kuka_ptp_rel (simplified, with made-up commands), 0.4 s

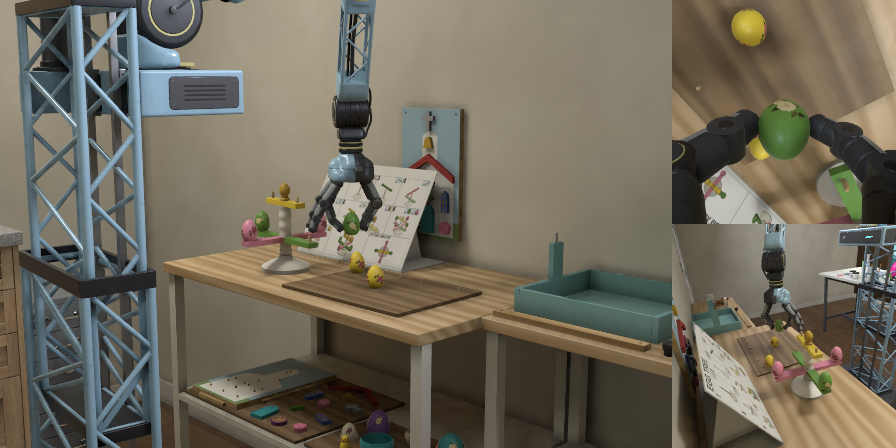R joints 0 63 24 102 -53 27 -91, 669 211 163, 1 0 -100, -88 47 -1, 38, tips 0 -32 176, 30 101 174, 0 29 178, -30 100 174. Torso joints 863. Camera -668 -1558 527, 58 80 -16, 81 -59 -1

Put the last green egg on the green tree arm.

PTP_REL {A1 -6.05, A2 0.61, A3 2.72, A4 -3.07, A5 0.25, A6 3.63, A7 -1.22}
GRIP(23.0)
SET_thumb({thumb_x 0.0, thumb_y -1.0, thumb_z 0.0})
SET_index({index_x 0.0, index_y 5.6, index_z -3.2})
SET_middle({middle_x 0.0, middle_y -0.7, middle_z -0.2})
SET_ring({ring_x 0.0, ring_y 5.4, ring_z -2.8})
